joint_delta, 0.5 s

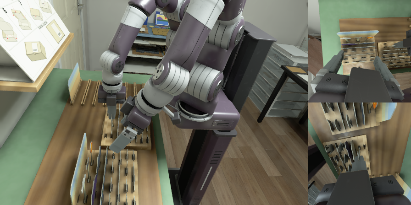R joints -46 27 29 90 0 35 -45, 342 101 147, -1 0 -100, 100 0 -1, 2. L joints 47 -14 28 134 54 29 -109, 301 319 262, 44 -11 -89, -24 -97 0, 94. Torso joints 769. Base. Camera 304 736 675, -15 -80 -58, -99 9 13

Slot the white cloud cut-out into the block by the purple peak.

R500521510491500478500498 B500500500
